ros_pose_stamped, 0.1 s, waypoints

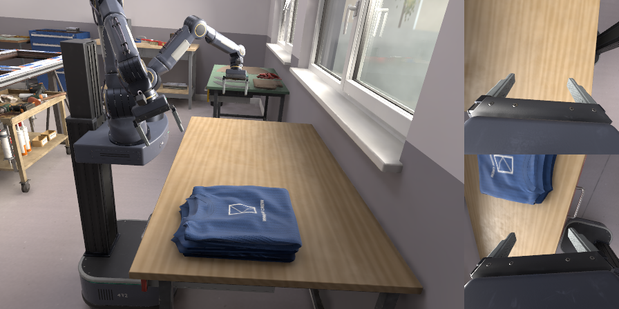R 235 -354 1030, 40 -1 -91, -89 -23 -39, 110. L 486 398 1011, -1 -42 -91, -100 2 0, 110. Base. Camera 424 -1348 1421, 4 91 -41, 100 -1 7
right_pose: {position: {x: 0.2354, y: -0.3540, z: 1.0300}, orientation: {x: -0.767, y: 0.608, z: -0.166, w: 0.122}}
right_gripper: {position: 0.1100}
left_pose: {position: {x: 0.4860, y: 0.3984, z: 1.0112}, orientation: {x: 0.684, y: -0.696, z: 0.152, w: 0.155}}
left_gripper: {position: 0.1100}
base: {forward: 0.0000, left: 0.0000, turn_left: 0.000}

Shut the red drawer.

right_pose: {position: {x: 0.2380, y: -0.3523, z: 1.0312}, orientation: {x: -0.767, y: 0.607, z: -0.166, w: 0.125}}
left_pose: {position: {x: 0.4861, y: 0.3972, z: 1.0116}, orientation: {x: 0.684, y: -0.697, z: 0.151, w: 0.153}}
base: {forward: -0.0003, left: 0.0000, turn_left: 0.000}
